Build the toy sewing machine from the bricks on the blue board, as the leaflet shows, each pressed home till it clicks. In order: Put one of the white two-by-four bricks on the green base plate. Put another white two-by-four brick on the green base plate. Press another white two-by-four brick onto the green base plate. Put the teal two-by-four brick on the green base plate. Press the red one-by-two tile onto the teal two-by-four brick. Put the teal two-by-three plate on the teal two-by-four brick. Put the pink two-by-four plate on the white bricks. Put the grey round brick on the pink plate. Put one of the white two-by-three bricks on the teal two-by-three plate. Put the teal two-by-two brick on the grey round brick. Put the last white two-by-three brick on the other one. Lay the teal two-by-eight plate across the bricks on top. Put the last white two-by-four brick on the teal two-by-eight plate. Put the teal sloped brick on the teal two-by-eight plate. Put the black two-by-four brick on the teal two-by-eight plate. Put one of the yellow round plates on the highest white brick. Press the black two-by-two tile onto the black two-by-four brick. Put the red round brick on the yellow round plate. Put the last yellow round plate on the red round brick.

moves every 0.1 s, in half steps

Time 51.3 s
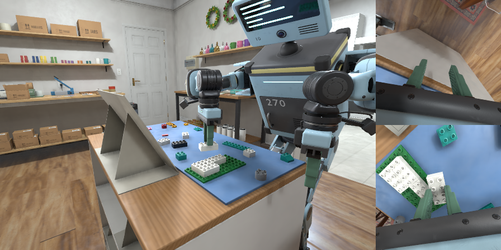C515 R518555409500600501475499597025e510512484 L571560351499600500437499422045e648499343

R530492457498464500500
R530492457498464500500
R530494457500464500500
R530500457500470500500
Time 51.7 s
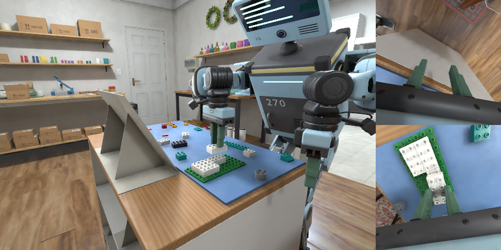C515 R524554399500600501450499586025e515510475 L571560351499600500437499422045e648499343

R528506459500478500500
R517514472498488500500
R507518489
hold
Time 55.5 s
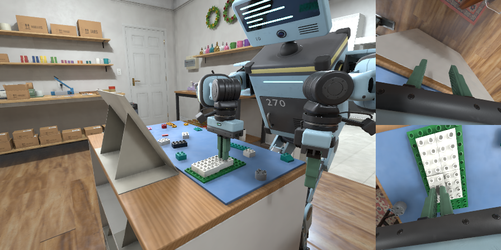C515 R527563393499600500440500580008e520514470 L571560351499600500437499422045e648499343

R500514500
R500518500
R500524500
R500532500
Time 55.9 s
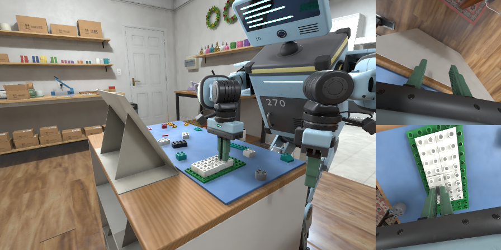C515 R527564393499600499440500580008e520514470 L572560351499600500437499422045e648499343

R500532500
hold
hold
R500516500
R498502502
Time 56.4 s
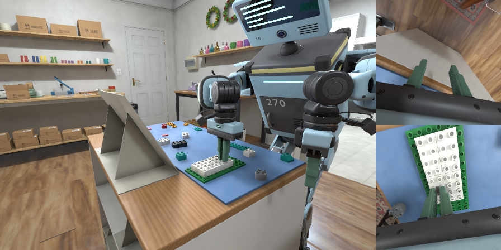C515 R527564393500600500440500580008e520514470 L571560351499600500437499422045e648499343

R487482515500496500500
R471462533500492500540
R451466555500486500540
R437488571500480500540
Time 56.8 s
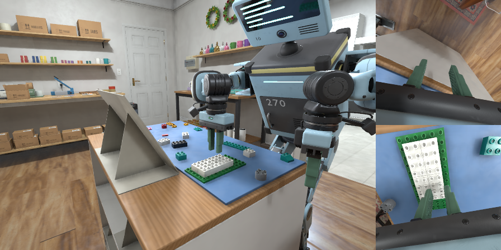C515 R520559402499600500434500575030e515512477 L571560351499600500437499422045e648499343

R429500577500476500540
R430502579500476498540
R432502579500478498500
R432502579502478500500
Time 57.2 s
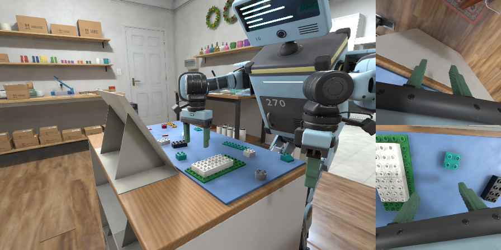C515 R505559419500600499422501562078e505513494 L571560351499600500437499422045e648499343

R431504577502476500500
R431504577500476500500
R430502579500478500500
R430502579500478500500
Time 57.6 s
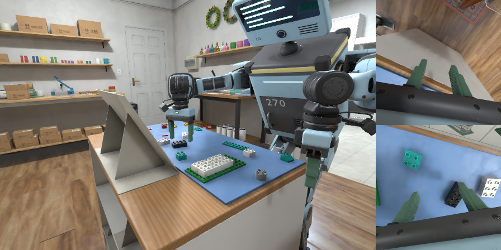C515 R489560436500600499412500548078e500513511 L571560351499600500437499422045e648499343

R431502577500478500500
R431504577502478500500
R430502579502478500500
R432502579500478500500
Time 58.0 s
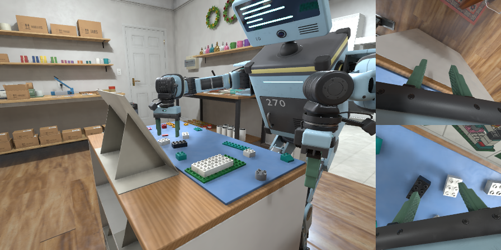C515 R475560453500600499405500532078e499512525 L571560351499600500437499422045e648499343

R432502579500478500500
R430504579500476500500e501488546
R429504577500476500500
R431502577500478500500
